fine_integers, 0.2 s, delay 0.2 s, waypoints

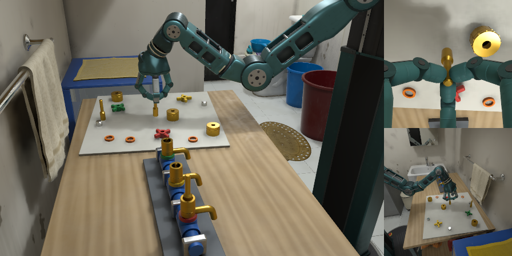R 539 -304 82, 1 0 -100, -62 79 0, 5, tips 0 -11 135, 9 5 136, -9 5 136. Base. Camera 968 602 504, -47 -75 -46, -85 53 0
53854,-30378,8182,-10269,29641,-57,493,0,-1093,13514,934,539,13589,-916,529,13600,0,0,0

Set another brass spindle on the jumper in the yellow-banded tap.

56447,-23197,13102,-10171,29746,41,0,0,-363,12999,-266,-161,12690,253,-153,12598,-19,0,-1
